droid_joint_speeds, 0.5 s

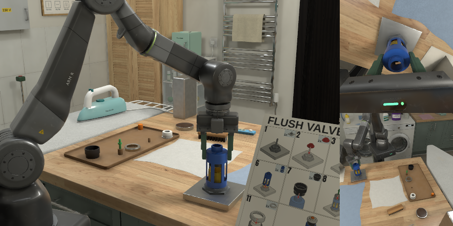R joints 42 38 80 0 62 124, 399 -399 985, 0 0 -100, 23 -97 0, 59. Torso joints 472. Base. Camera -640 -662 1395, 90 35 -26, 36 -93 -1

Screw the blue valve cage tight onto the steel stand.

[0.00, 0.00, 0.00, 0.00, 0.00, 1.35, 0.50, 0.000, 0.000, 0.000, 0.000]
